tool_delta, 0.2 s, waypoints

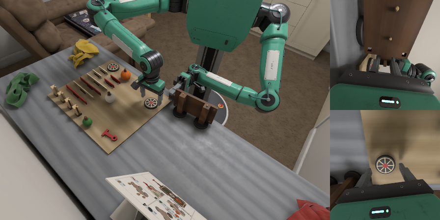R -22 674 612, 1 100 0, -85 1 53, 82. L 73 657 621, -58 0 -81, -1 -100 1, 28. Camera 724, 5 78 63, 100 -6 0

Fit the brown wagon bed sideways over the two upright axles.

R500501507 L499500500500500501472
